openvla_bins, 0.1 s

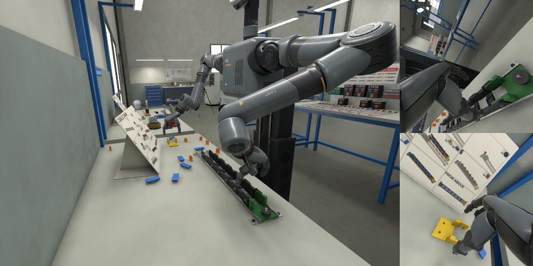R -180 -7 1259, 3 96 27, -98 8 -17, 54, tips 17 -1 124, 28 94 125, 6 43 75, -13 40 66. L 169 141 654, -8 76 64, -88 25 -41, 54, tips 17 1 123, 28 -94 125, 6 -44 75, -13 -40 66. Base. Camera 410, -3 -96 -27

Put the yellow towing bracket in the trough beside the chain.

128 129 129 129 129 128 143 128 128 128 128 128 128 128 128 128 128 128 128 128 128 128 128 128 128 144 128 128 128 128 128 128 128 128 128 128 128 128 128 128 128
